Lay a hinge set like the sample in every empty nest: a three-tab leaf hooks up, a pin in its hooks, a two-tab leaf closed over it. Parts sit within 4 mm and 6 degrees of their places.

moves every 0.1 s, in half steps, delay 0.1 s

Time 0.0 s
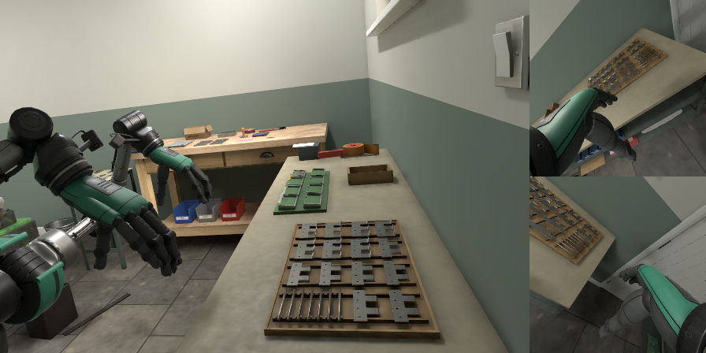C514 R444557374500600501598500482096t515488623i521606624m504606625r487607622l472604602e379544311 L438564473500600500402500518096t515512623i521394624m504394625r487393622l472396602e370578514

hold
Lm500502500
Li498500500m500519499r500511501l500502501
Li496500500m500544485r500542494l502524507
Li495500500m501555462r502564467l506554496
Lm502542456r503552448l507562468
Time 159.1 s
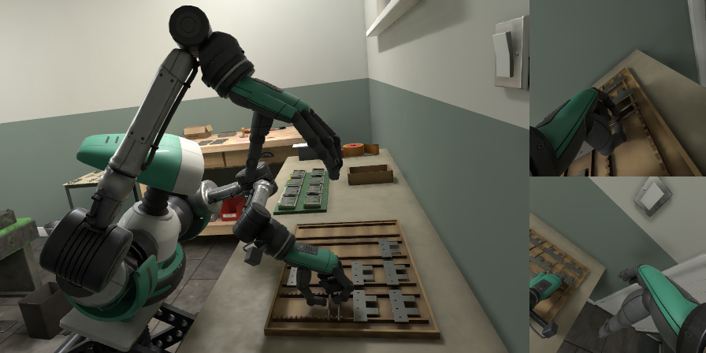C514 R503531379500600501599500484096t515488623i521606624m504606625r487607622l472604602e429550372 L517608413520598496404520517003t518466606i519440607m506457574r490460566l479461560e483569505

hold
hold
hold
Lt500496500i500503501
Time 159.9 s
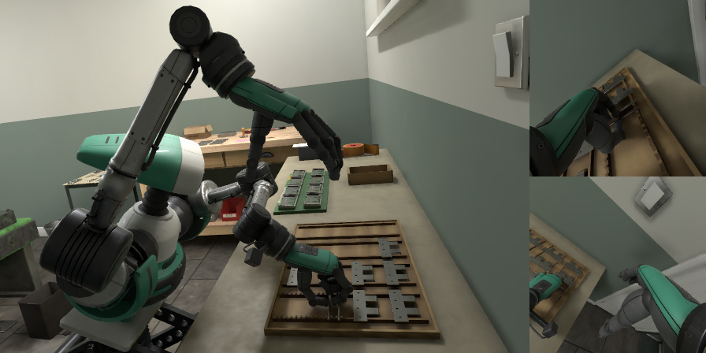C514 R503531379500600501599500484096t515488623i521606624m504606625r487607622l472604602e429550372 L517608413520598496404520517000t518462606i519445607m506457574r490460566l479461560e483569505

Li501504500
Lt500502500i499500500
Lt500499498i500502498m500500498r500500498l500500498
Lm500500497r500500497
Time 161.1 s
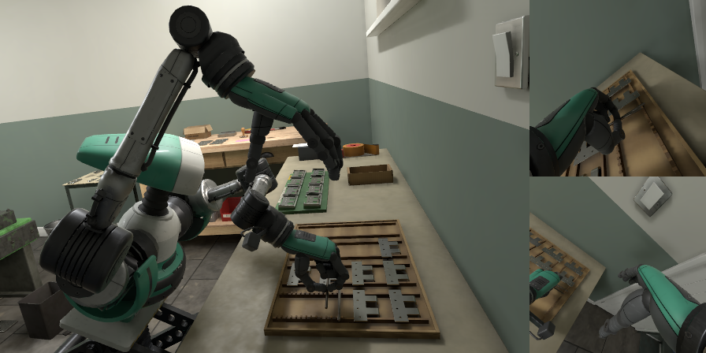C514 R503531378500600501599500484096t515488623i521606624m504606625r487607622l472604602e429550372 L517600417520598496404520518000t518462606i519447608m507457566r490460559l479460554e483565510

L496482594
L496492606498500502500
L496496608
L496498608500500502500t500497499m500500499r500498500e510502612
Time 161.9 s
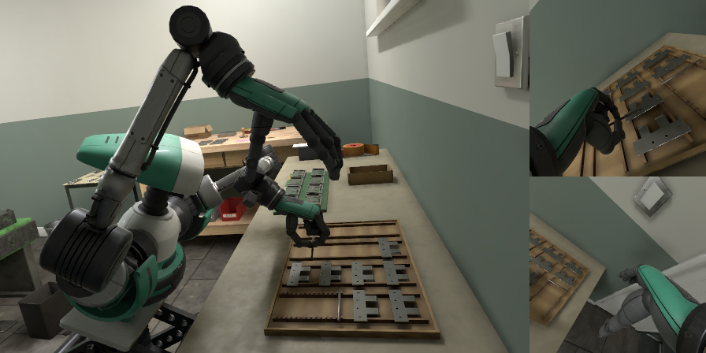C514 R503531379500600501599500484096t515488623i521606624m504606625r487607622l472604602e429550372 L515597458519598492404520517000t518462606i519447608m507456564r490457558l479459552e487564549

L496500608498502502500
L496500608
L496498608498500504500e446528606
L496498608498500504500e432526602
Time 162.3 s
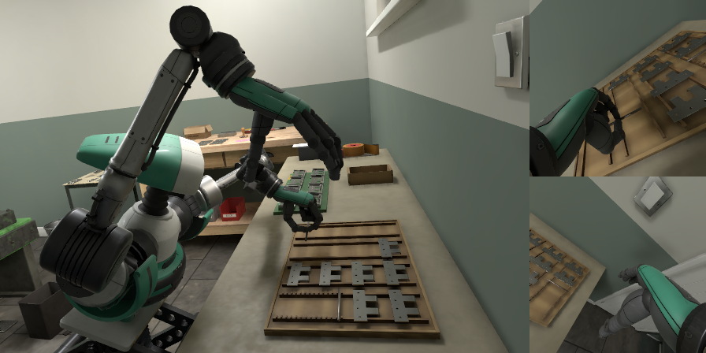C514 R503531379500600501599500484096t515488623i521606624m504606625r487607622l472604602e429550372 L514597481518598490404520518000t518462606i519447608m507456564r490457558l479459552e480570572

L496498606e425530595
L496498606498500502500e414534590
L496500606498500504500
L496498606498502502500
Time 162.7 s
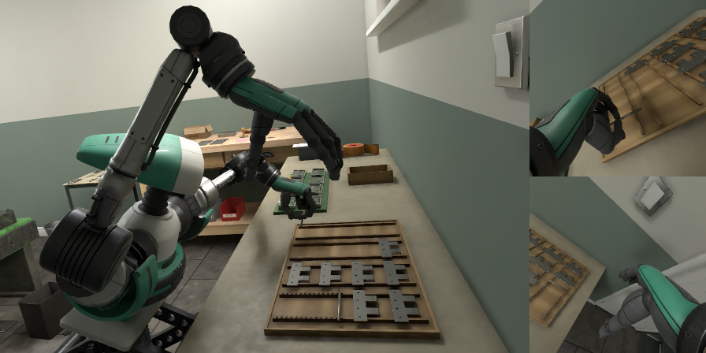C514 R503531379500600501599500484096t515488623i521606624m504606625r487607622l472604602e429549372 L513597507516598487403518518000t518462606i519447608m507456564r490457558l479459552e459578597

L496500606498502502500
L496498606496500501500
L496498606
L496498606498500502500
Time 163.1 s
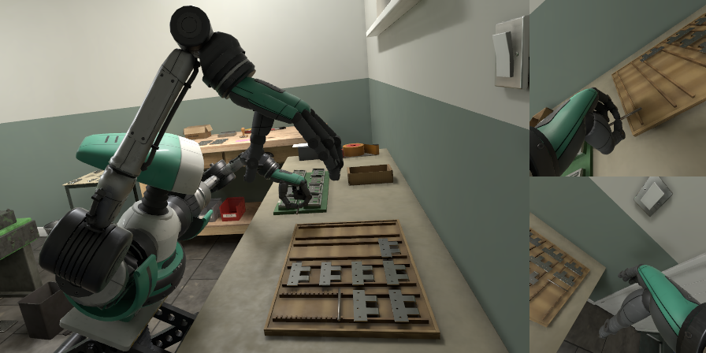C514 R503531379500600501599500484096t515488623i521606624m504606625r487607622l472604602e429550372 L512597529515598485403518518000t518462606i519447608m507456564r490457558l479459552e436586608

L498498607498500502500e413532515
L498498607498500502500e422534508
L498500607498502502500e431530501
L497502598498502502500e442522498
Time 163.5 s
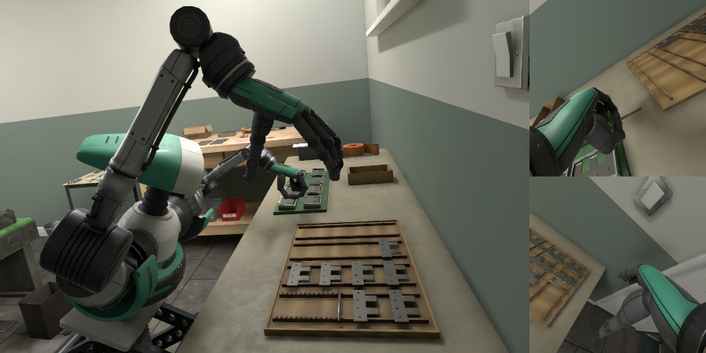C514 R503531379500600501599500484096t515488623i521606624m504606625r487607622l472604602e429550372 L511597552514597483403517518000t518462606i519447608m507456564r490457558l479459552e418592609

L497508586498500502500e456518496
L499510570498500502500
L499514554
L499514538
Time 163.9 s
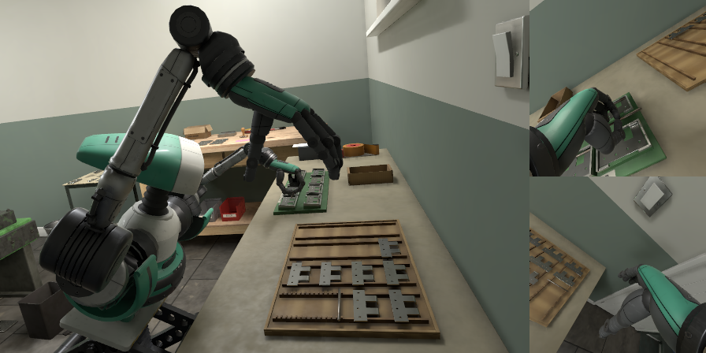C514 R503531379500600501599500484096t515488623i521606624m504606625r487607622l472604602e429550372 L510599567513597480403516519000t518462606i519447608m507456564r490457558l479459552e411595609

L499510524500500502500
L498506512
hold
hold
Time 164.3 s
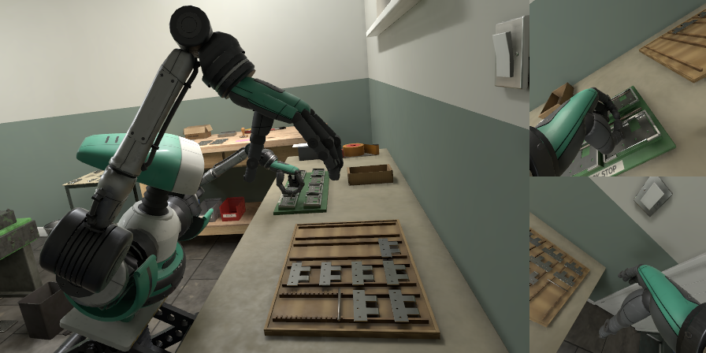C514 R503531379500600501599500484096t515488623i521606624m504606625r487607622l472604602e429550372 L510601571512597480403516519000t518462606i519447608m507456564r490457558l479459552e408596608

L496502501
L490508503500498500500
L490512503
L492512501
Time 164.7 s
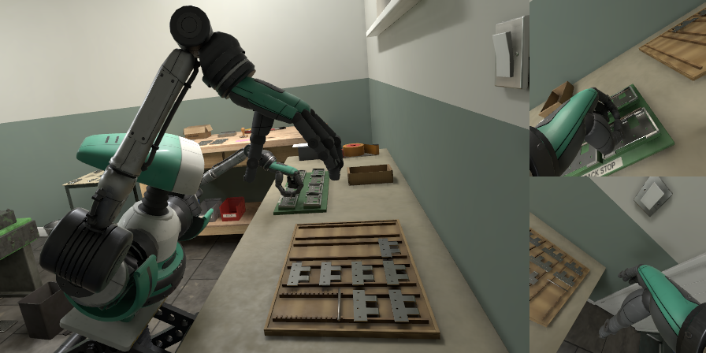C514 R503531379500600501599500484096t515488623i521606624m504606625r487607622l472604602e429550372 L508603572512597480403516518000t518462606i519447608m507456564r490457558l479459552e407596608

L494512501
L496514501
L498512500
L500510500
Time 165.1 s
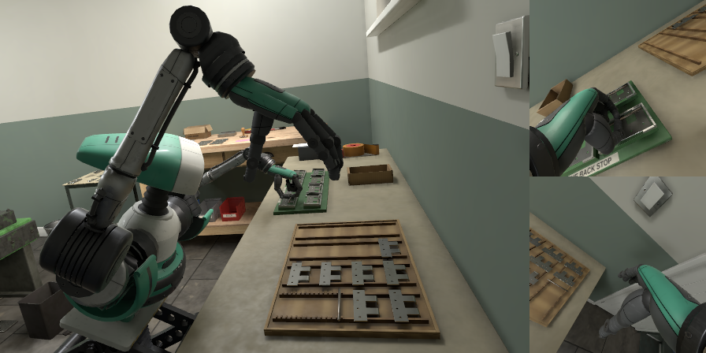C514 R503531379500600501599500484096t515488623i521606624m504606625r487607622l472604602e429550372 L507606572512597480403516518000t518462606i519447608m507456564r490457558l479459552e404597607

hold
hold
hold
Lt500499500i500502499
Lt500499500i500501500
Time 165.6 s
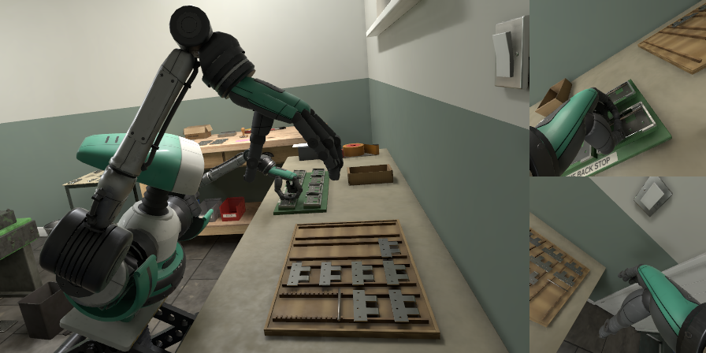C514 R503531379500600501599500484096t515488623i521606624m504606625r487607622l472604602e429550372 L507607572512597480403516518000t518462606i519447608m507456564r490457558l479459552e404597607

Lt500501500i500499500
Lt500502500i500498500
Lt500503500i500497500
Lt500504500i499494500m500500502r500501501l500500501
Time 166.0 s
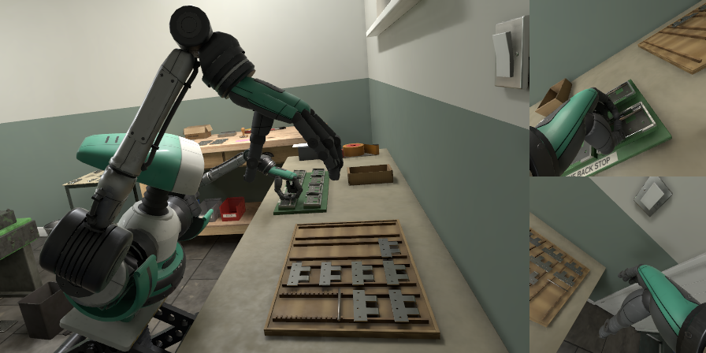C514 R503531379500600501599500484096t515488623i521606624m504606625r487607622l472604602e429550372 L507607572512597480403516518000t518463606i519446608m507456564r490457558l479459552e404597607

Lt500502500m500501505r500502503
Lm500500506r500501503l500502505
Lm500500506
Lm500500505r500500502l500500503
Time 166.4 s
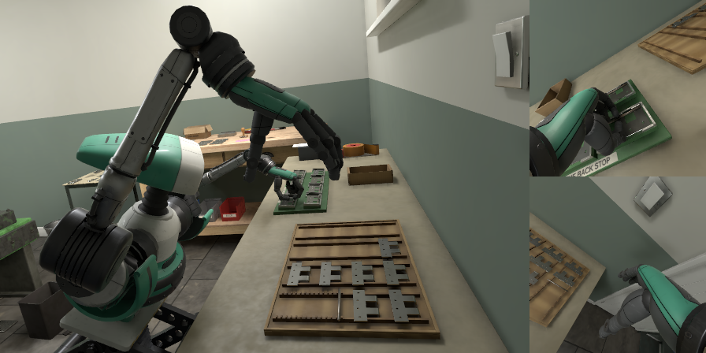C514 R503531379500600501599500484096t515488623i521606624m504606625r487607622l472604602e429550372 L507607572512597480403516518003t518466606i518440608m507456569r490459560l478461555e404597607

L502500498r500500502l500500503
L509500493l501500502
L513500492r500500502
L513500496m500500501r500500502l501500501
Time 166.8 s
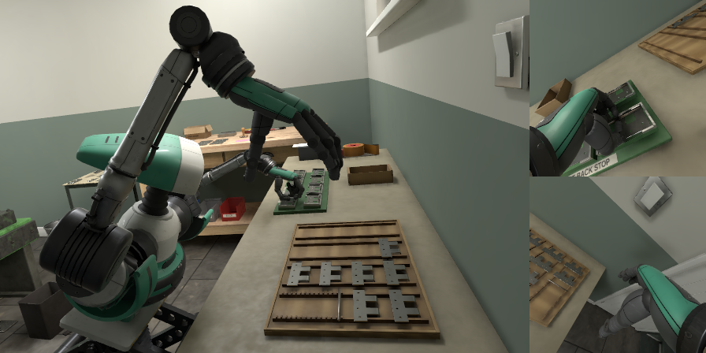C514 R503531379500600501599500484096t515488623i521606624m504606625r487607622l472604602e429550372 L509607571512597480403516518003t518466606i518440608m507456573r490459563l479461559e405596608

L508500499l500500501
L502498500r500500502
L500492500r500501501
L500486500r500501501
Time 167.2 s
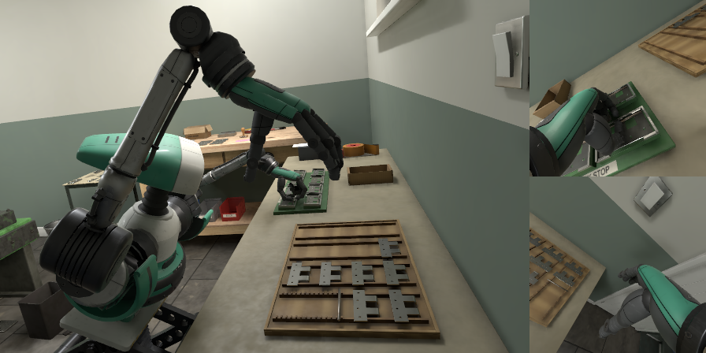C514 R503531379500600501599500484096t515488623i521606624m504606625r487607622l472604602e429550372 L510607571512597480403515518003t518466606i518440608m507457574r490459565l479461560e407596608

L500480498r500501501
L499470494502500500500e514502504
L501464480e528498504
L502468456
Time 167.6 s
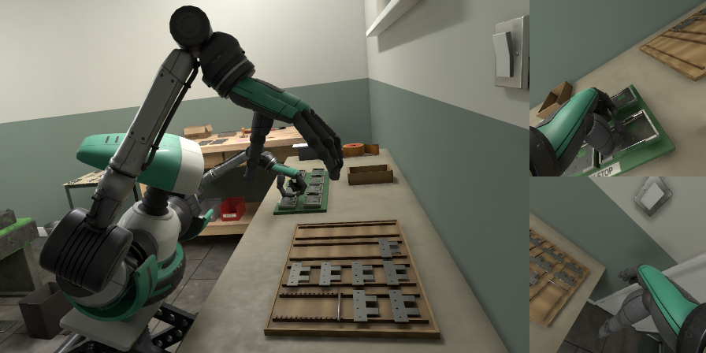C514 R503531379500600501599500484096t515488623i521606624m504606625r487607622l472604602e429550372 L510602570512597481403516518003t518466606i518440608m507457574r490460566l479461560e409596608

L503476430
L504486408
L505494396502500498500
L506498392
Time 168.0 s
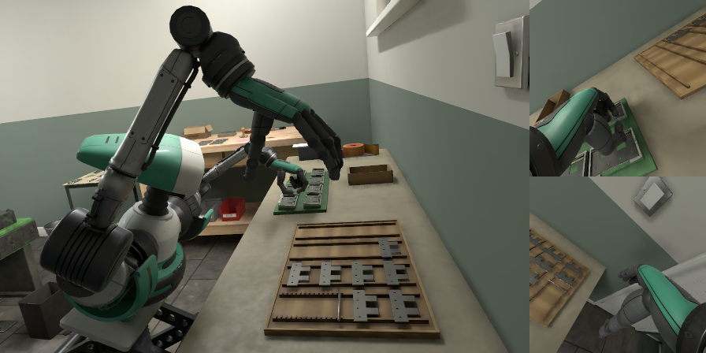C514 R503531379500600501599500484096t515488623i521606624m504606625r487607622l472604602e429550372 L511597554512598481403515518003t518466606i518440608m507457574r490460566l479461560e420591609

L504500392502500498500
L504500394
L504500394502498498500
L506500394
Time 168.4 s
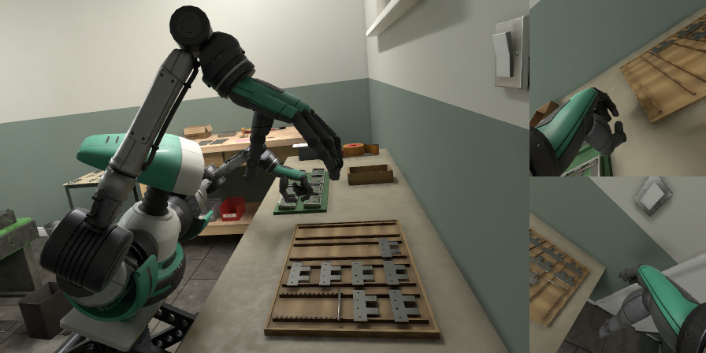C514 R503531379500600501599500484096t515488623i521606624m504606625r487607622l472604602e429550372 L513597531513598483403516518003t518466606i518440608m507457574r490460566l479461560e439585607

L506500394502500498500e602466459
L506500394502500498500e602460447
L506498394502500498500e597460436
L506502394502500498500e592466425
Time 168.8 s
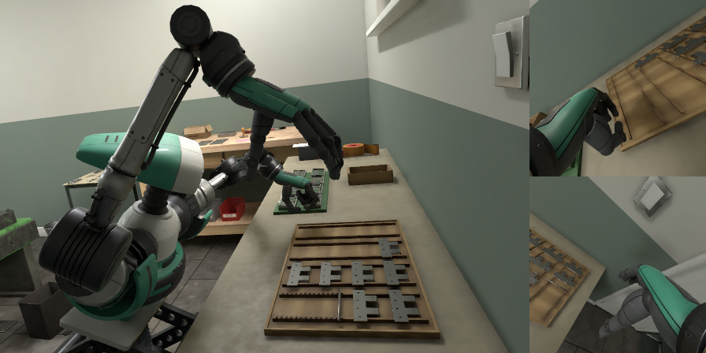C514 R503531379500600501599500484096t515488623i521606624m504606625r487607622l472604602e429549372 L515597511514598485403517517003t518466606i518440608m507457574r490460566l479461560e456580599

L506498394502500498500
L504498394502500496500
L504500394504500497500
L506502392e558468399
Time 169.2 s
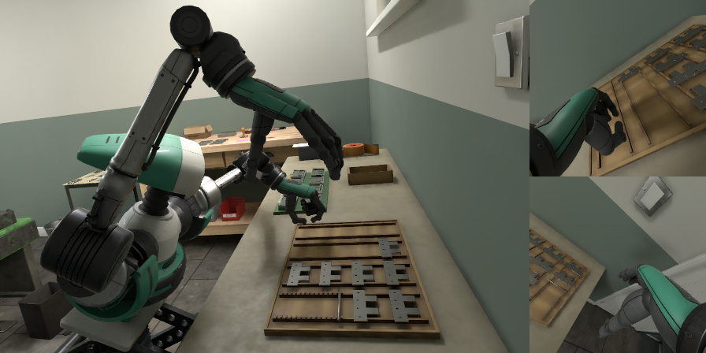C514 R503531379500600501599500484096t515488623i521606624m504606625r487607622l472604602e429550372 L516597485516598488403518518003t518466606i518440608m507457574r490460566l479461560e478571577

L506500392502500498500
L506498394502500496500
L506500394502500498500
L506500394502500498500e520484390
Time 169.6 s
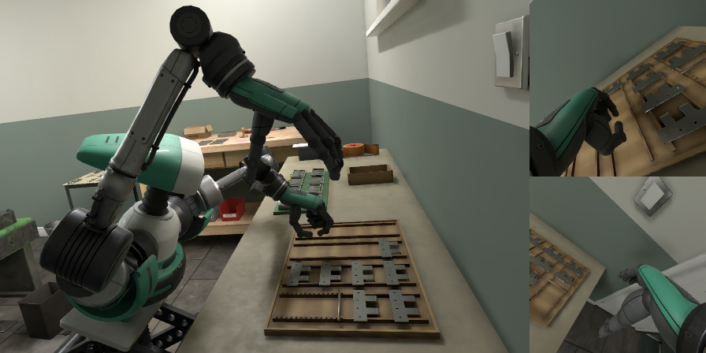C514 R503531379500600501599500484096t515488623i521606624m504606625r487607622l472604602e429550372 L518597465516598491403518518003t518466606i518440608m507457574r490460566l479461560e485567560

L506500392502500496500e510482392
L506498392502500496500e502486393
L506498392e494492390
L508498394500500498500
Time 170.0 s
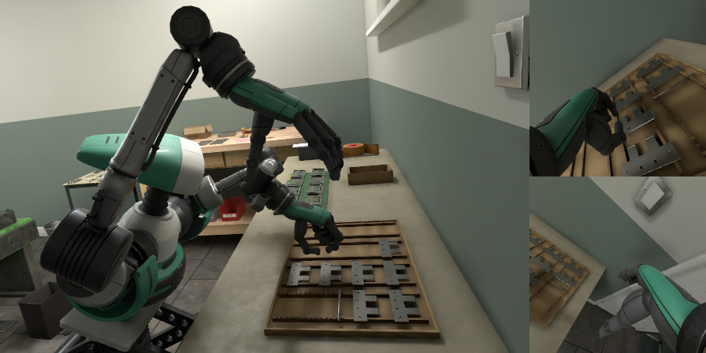C514 R503531379500600501599500484096t515488623i521606624m504606625r487607622l472604602e429550372 L520597439517598494403518518003t518466606i518440608m507457574r490460566l479461560e488564530

L507504400502500496500
L505512412
L505518428500500498500
L505522446500500498500
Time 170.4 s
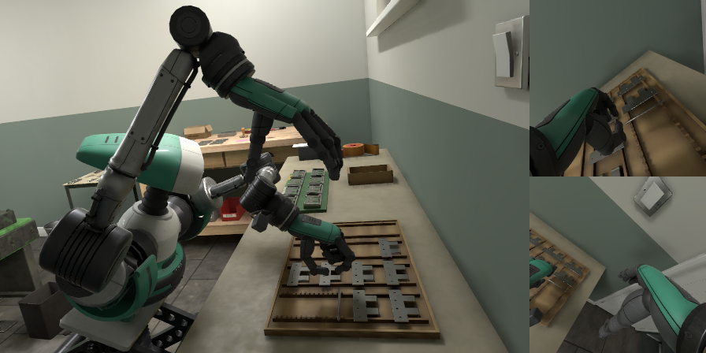C514 R503531378500600501599500484096t515488623i521606624m504606625r487607622l472604602e429550372 L521599419518598496403519518003t518466606i518440608m507457574r490460566l479461560e484566510

L503520464
L501516478500500498500
L502508488
L501504496500500498500
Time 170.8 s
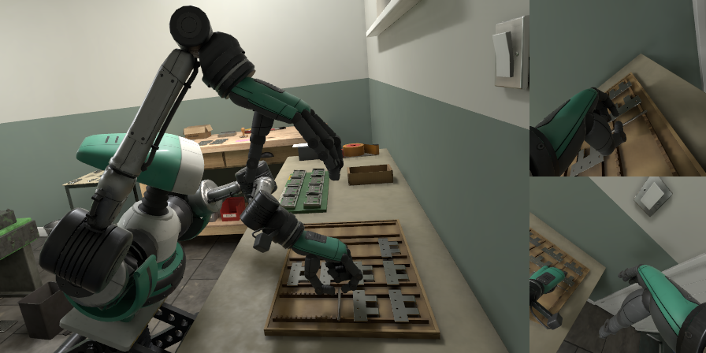C514 R503531379500600501599500484096t515488623i521606624m504606625r487607622l472604602e429550372 L522603412519598497404519518003t518466606i518440608m507457574r490460566l479461560e482568504

hold
hold
hold
L496508499e500498502
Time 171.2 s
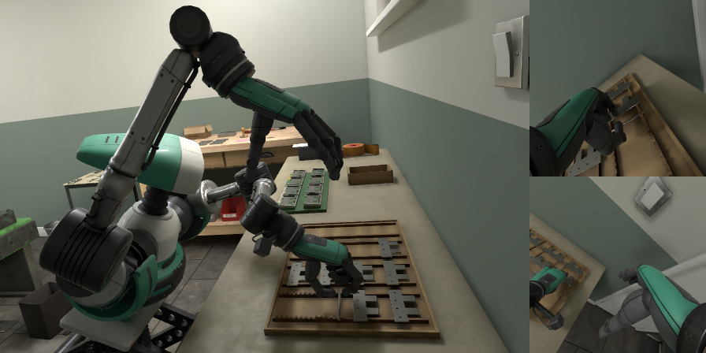C514 R503531379500600501599500484096t515488623i521606624m504606625r487607622l472604602e429550372 L522603412520598497404520518003t518466606i518440608m507457574r490460566l479461560e482568504

L494518501e501500504
L496520501
L500516502
L500512500
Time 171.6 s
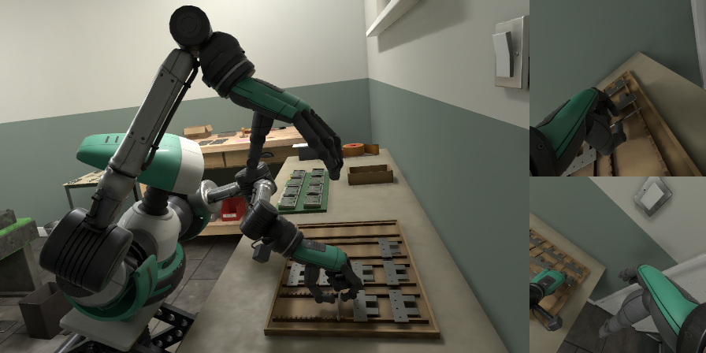C514 R503531379500600501599500484096t515488623i521606624m504606625r487607622l472604602e429550372 L521607412520598497404520518003t518466606i518440608m507457574r490460566l479461560e482569504

L500506500
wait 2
L500500502
hold
Lt500498500i500503500
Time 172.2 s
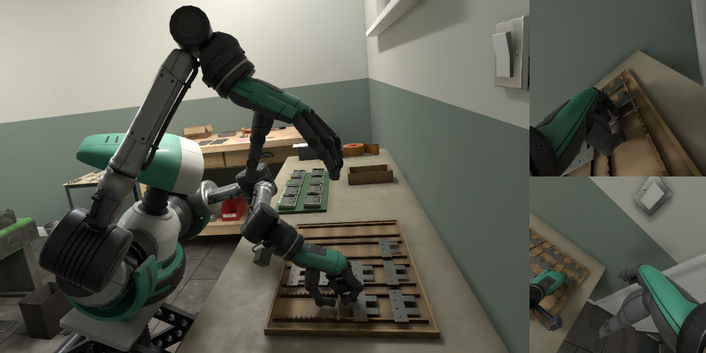C514 R503531379500600501599500484096t515488623i521606624m504606625r487607622l472604602e429550372 L521608412520598497404520518003t518466606i518440608m507457574r490460566l479461560e483569504

Lt500496500i501505500
Li501505500
Lt500497500i501505500
Li500505499
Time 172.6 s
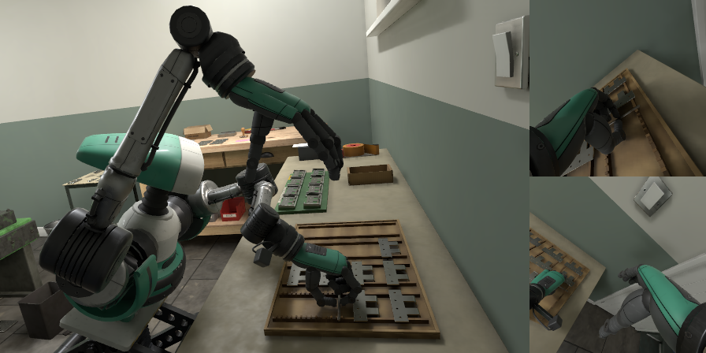C514 R503531379500600501599500484096t515488623i521606624m504606625r487607622l472604602e429550372 L522608412520598497404520518000t518463606i519444608m507457574r490460566l479461560e483569504

Lt500498500i499500500
L498498500t499500500
L498492500t500499499i501503498m500500499r500500499l500500499
L500484500t500498498i501506497m500500497r500500497l501500497
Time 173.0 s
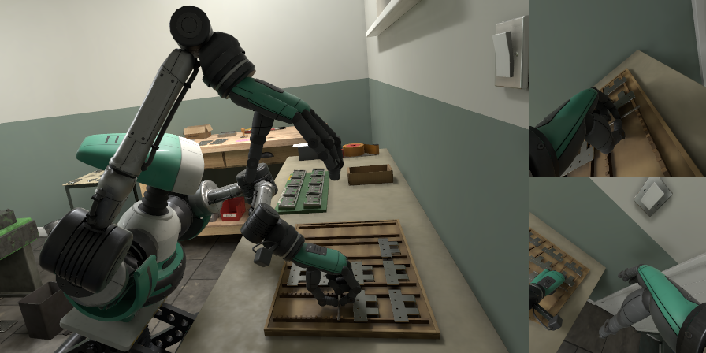C514 R503531379500600501599500484096t515488623i521606624m504606625r487607622l472604602e429550372 L521608412520598497404520518000t517461606i519445609m507456574r490460566l479461560e482569504

L500472502
L501464508t501496498m500500497r500500497
L502460531i501503498m500500497r500500497l500500497
L505462553i501503499m500500497e515476552
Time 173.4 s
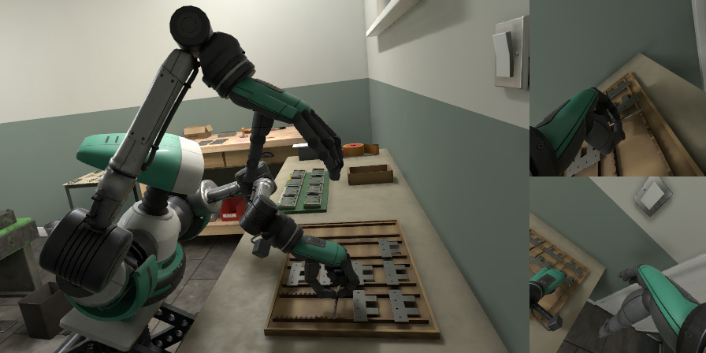C514 R503531378500600501599500484096t515488623i521606624m504606625r487607622l472604602e429550372 L522603413520598497404520518000t517463607i519447608m507456571r490460563l479461557e482567505

L508472580t501495497m500500497r500500497e522476579
L509484600m500500497l500499498
L510492610
L510498610500500502500m500500497r499499498
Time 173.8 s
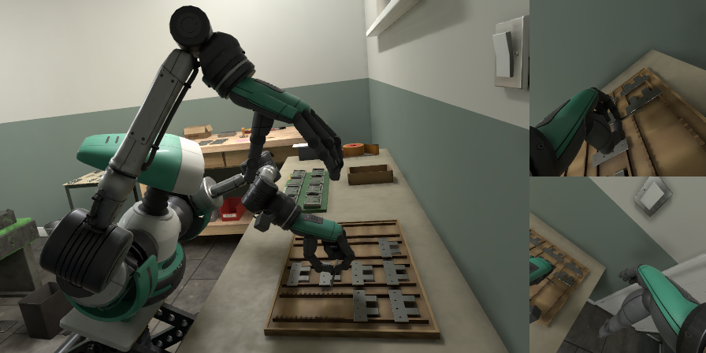C514 R503531379500600501599500484096t515488623i521606624m504606625r487607622l472604602e429550372 L523597431520598496404521518000t518462606i520447609m507456567r491460559l479460554e488564526

L510500610e508504610
L510500610498500502500i500504497m500499498l500499499e499508613
L510500610e492512612
L512500608500500502500r500498499e484516607
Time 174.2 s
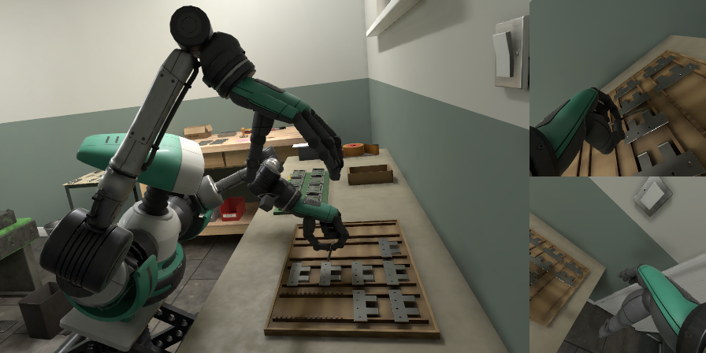C514 R503531378500600501599500484096t515488623i521606624m504606625r487607622l472604602e429550372 L525597451520598495404521517000t518462606i519447609m507456564r490459558l478460553e488565544

L512498608499502504500e474514604
L510500608
L510500608498500502500
L510500608
